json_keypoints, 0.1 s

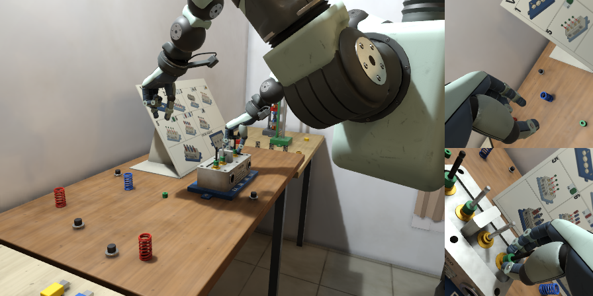R 520 -56 87, 0 0 -100, 87 50 0, 10, tips 13 28 105, 20 51 105, 6 50 105, -8 34 55. L 510 199 217, -1 0 -100, -98 -22 1, 13, tips 12 -21 104, 13 -57 106, 5 -36 62, -8 -33 55. Base. Camera -137 584 350, 72 -64 -27, -66 -75 3
{"right": {"points": [519.3, -56.1, 207.1, 506.8, -63.6, 87.1, 532.5, -48.8, 87.1], "thumb": [13.0, 28.3, 104.7], "index": [20.0, 51.0, 105.3], "middle": [5.7, 50.3, 105.5], "ring": [-8.0, 33.6, 55.2]}, "left": {"points": [510.5, 199.1, 336.7, 493.8, 195.1, 216.8, 525.9, 202.3, 216.6], "thumb": [12.4, -21.2, 104.2], "index": [13.0, -57.3, 105.6], "middle": [4.9, -36.0, 61.7], "ring": [-8.3, -33.5, 55.3]}, "base": [0.0, 0.0, 0.000]}

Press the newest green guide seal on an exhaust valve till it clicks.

{"right": {"points": [519.1, -56.2, 206.9, 507.8, -63.0, 86.9, 531.0, -49.6, 87.0], "thumb": [13.1, 30.3, 103.7], "index": [20.0, 50.0, 104.3], "middle": [4.7, 49.3, 104.5], "ring": [-8.0, 33.6, 53.1]}, "left": {"points": [510.3, 199.0, 336.7, 493.7, 195.0, 216.8, 525.7, 202.2, 216.6], "thumb": [12.6, -21.5, 104.2], "index": [12.9, -57.0, 105.6], "middle": [4.8, -36.1, 62.0], "ring": [-8.3, -33.6, 54.8]}, "base": [0.1, 0.0, 0.000]}
